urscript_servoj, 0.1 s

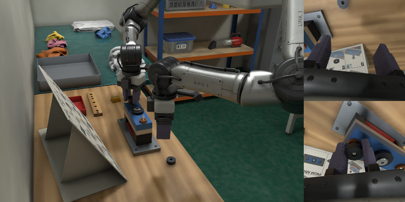R joints 31 30 -74 104 39 -86 33, 361 -104 129, 0 0 -100, -58 81 0, 29. L joints 31 40 -66 110 44 -87 35, 381 180 168, 0 0 -100, 44 90 0, 80. Torso joints 577. Base. Camera 746 820 633, -40 -79 -46, -89 45 2
servoj([0.5475, 0.5241, -1.2831, 1.8188, 0.6726, -1.5009, 0.5742]) # right
rq_move(177) # right
servoj([0.5355, 0.7030, -1.1486, 1.9266, 0.7630, -1.5184, 0.6130]) # left
rq_move(38) # left
set_torso([0.577])
set_base([0.000, 0.000, 0.0000])

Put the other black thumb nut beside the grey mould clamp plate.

servoj([0.6379, 0.5438, -1.4022, 1.8209, 0.7233, -1.4432, 0.1528]) # right
rq_move(201) # right
servoj([0.5355, 0.7035, -1.1484, 1.9276, 0.7637, -1.5190, 0.6131]) # left
set_base([0.000, 0.000, 0.0001])
